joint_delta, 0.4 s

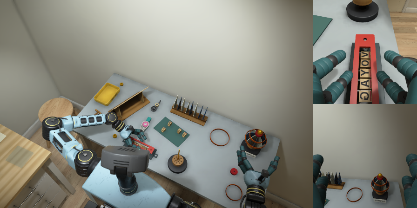R joints 18 46 60 140 -99 93 -78, 369 -389 458, 98 19 -9, 18 -98 -7, 112, tips 19 -66 131, 19 66 131, -19 66 131, -19 -66 131. L joints 76 80 -102 117 136 -46 4, 378 166 66, 0 -81 -58, -100 -1 0, 52, tips 19 34 131, 19 -34 131, -19 -26 134, -19 26 134. Torso joints 696. Base. Camera -179 -255 1366, 52 29 -80, 47 -88 -1

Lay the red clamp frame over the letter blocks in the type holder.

L493499498495503502490499t500500500i500500499m500510498r500490498 B500500500
